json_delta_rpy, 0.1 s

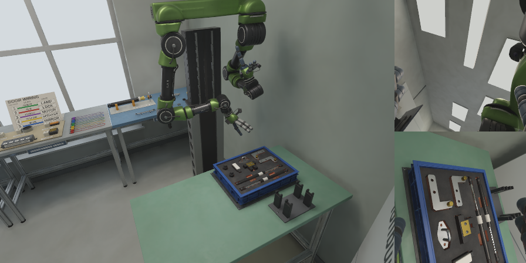R 194 143 234, 59 48 -65, 76 -5 65, 126, tips 0 -76 145, 12 74 147, -12 74 147. L 181 126 687, 37 -38 85, -93 -9 37, 126, tips 0 75 145, 12 -74 147, -12 -74 147. Base. Camera 1182 -465 930, -82 25 -51, 33 94 -7

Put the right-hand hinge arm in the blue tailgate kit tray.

{"right": {"rotation": {"roll": 0.1, "pitch": -0.2, "yaw": 0.0}}}
